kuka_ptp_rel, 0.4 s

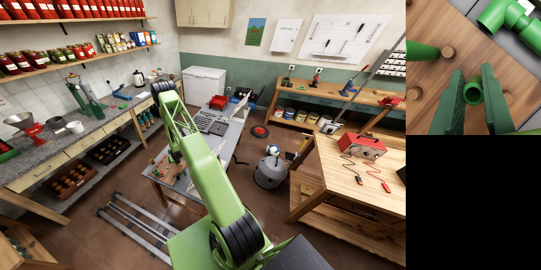R joints 0 67 123 0 -34 0, 786 -4 43, 42 0 -91, 0 -100 0, 19. Torso joints 893. Base. Camera 13 154 1041, 65 -36 -67, -49 -87 0

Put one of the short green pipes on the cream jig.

PTP_REL {A1 1.75, A2 -3.52, A3 -0.37, A4 -0.27, A5 3.16, A6 0.39}
GRIP(0.8)
